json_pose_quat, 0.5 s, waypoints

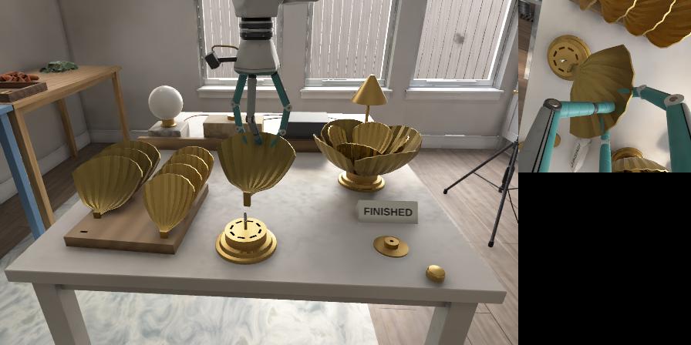R 495 -347 166, -1 0 -100, 97 -26 -1, 32, tips 0 10 190, 24 16 200, -24 15 201. Base. Camera -161 -340 418, 90 -1 -43, -2 -100 -1
{"arm": {"position": [0.495, -0.347, 0.166], "rotation": [0.002, -0.794, -0.608, 0.003], "gripper": 0.032, "thumb": [0.000, 0.010, 0.190], "index": [0.024, 0.016, 0.200], "middle": [-0.024, 0.015, 0.201]}, "base": [0.000, 0.000, 0.000]}

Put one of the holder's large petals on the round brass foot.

{"arm": {"position": [0.495, -0.350, 0.145], "rotation": [0.000, -0.794, -0.609, 0.002], "gripper": 0.017, "thumb": [0.000, 0.028, 0.179], "index": [0.015, -0.003, 0.195], "middle": [-0.017, -0.003, 0.197]}}
